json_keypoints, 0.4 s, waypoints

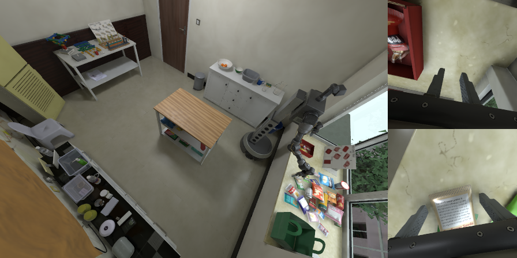R 456 -488 641, 0 0 -100, 66 76 0, 105. L 463 235 737, 30 -2 -95, -1 100 -3, 32. Base. Camera -522 -1715 2180, -24 50 -83, 80 59 12
{"right": {"points": [455.9, -488.6, 761.3, 415.2, -535.5, 641.0, 497.3, -441.0, 641.5]}, "left": {"points": [426.2, 238.2, 851.7, 462.6, 261.4, 736.8, 462.9, 209.4, 738.2]}, "base": [0.0, 0.0, 0.000]}

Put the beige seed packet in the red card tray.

{"right": {"points": [454.8, -487.9, 756.1, 414.5, -534.9, 635.8, 496.5, -440.4, 636.4]}, "left": {"points": [426.1, 238.7, 851.6, 462.4, 261.8, 736.7, 462.8, 209.9, 738.1]}}
